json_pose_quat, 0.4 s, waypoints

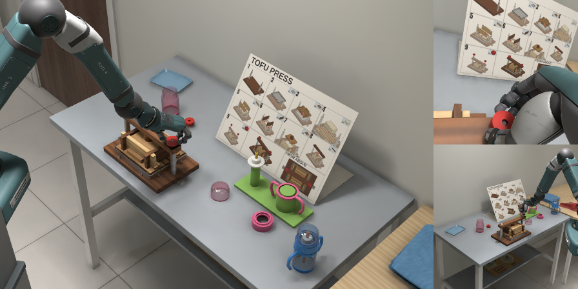R 433 -395 951, 28 9 -96, 32 -95 0, 24, tips 18 28 124, 23 64 125, 4 69 125. Base. Camera -951 -748 2137, 75 12 -65, 16 -99 1
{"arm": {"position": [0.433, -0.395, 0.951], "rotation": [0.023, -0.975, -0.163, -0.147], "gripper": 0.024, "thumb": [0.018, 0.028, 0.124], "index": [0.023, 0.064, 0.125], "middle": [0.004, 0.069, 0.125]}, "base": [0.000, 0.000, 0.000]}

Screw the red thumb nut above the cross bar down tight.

{"arm": {"position": [0.429, -0.397, 0.950], "rotation": [0.024, -0.976, -0.157, -0.148], "gripper": 0.050, "thumb": [0.016, 0.014, 0.124], "index": [0.023, 0.080, 0.125], "middle": [0.004, 0.082, 0.125]}, "base": [0.000, 0.000, -0.001]}
